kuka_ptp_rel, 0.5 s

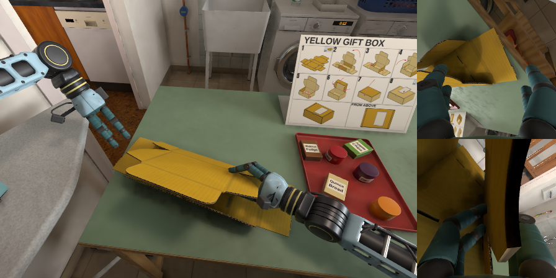R joints 1 61 -38 132 35 -8 44, 419 -60 50, 59 78 -20, 56 -22 80, 0, tips 19 -4 130, 19 8 131, -19 6 131, -19 -7 130. L joints 102 55 -107 73 127 -89 -123, 508 282 99, -18 -45 -88, 71 55 -43, 112, tips 19 66 131, 19 -66 131, -19 -66 131, -19 66 131. Torso joints 593. Base. Head 2 47. Camera 132 3 492, 68 3 -73, 4 -100 0

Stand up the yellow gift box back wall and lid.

R: PTP_REL {A1 25.54, A2 7.85, A3 -16.85, A4 -2.73, A5 34.52, A6 -1.33, A7 0.67}
L: PTP_REL {A1 5.11, A2 -1.40, A3 -8.43, A4 -0.23, A5 4.70, A6 2.07, A7 53.12}
